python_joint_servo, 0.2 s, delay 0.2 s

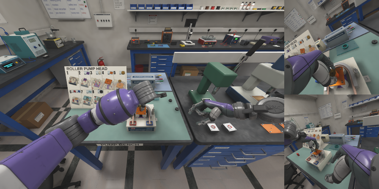R joints 4 81 -1 115 122 -40 0, 386 -237 185, -19 68 -71, 96 27 0, 26, tips 15 18 124, 15 75 125, 6 44 74, -10 40 66. L joints 69 15 -62 104 17 -107 78, 498 7 132, 1 -1 -100, -95 -31 0, 21, tips 15 -28 124, 24 -64 126, 6 -64 125, -10 -40 66. Torso joints 495. Base. Head 0 41. Camera 134 0 546, 75 0 -66, 0 -100 0
right.servo_j([0.068, 1.421, -0.013, 2.002, 2.131, -0.696, 0.001])
right.gripper.move(0.026)
right.move_thumb(0.015, 0.018, 0.124)
right.move_index(0.015, 0.075, 0.125)
right.move_middle(0.006, 0.044, 0.074)
right.move_ring(-0.010, 0.040, 0.066)
left.servo_j([1.207, 0.256, -1.087, 1.808, 0.289, -1.865, 1.362])
left.gripper.move(0.021)
left.move_thumb(0.015, -0.028, 0.124)
left.move_index(0.024, -0.064, 0.126)
left.move_middle(0.006, -0.064, 0.125)
left.move_ring(-0.010, -0.040, 0.066)
torso.move(0.495)
base.move(0.000, 0.000, 0.000)
head.move(0.001, 0.722)

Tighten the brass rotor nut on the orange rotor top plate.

right.servo_j([0.063, 1.421, -0.006, 2.001, 2.135, -0.697, -0.002])
right.move_index(0.015, 0.074, 0.125)
left.servo_j([1.216, 0.210, -1.093, 1.763, 0.260, -1.939, 1.438])
left.gripper.move(0.004)
left.move_thumb(0.016, -0.037, 0.122)
left.move_index(0.023, -0.058, 0.124)
left.move_middle(0.006, -0.059, 0.124)
left.move_ring(-0.010, -0.041, 0.064)
